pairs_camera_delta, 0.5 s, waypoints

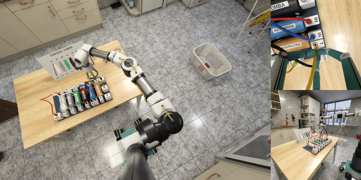R -367 -116 1095, 0 36 93, 35 -87 34, 1, tips 0 -8 201, 6 4 201, -4 5 200. Base. Camera 1121, 0 -36 -93

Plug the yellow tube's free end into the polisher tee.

position x=+0 y=+10 z=+15 rotation rx=+0.0 ry=+0.1 rz=+0.2 grip=+24 thumb thumb_x=+0 thumb_y=+22 thumb_z=-9 index index_x=-25 index_y=-16 index_z=-13 middle middle_x=+22 middle_y=-15 middle_z=-12 | base forward=+0 left=+0 turn_left=+0.0
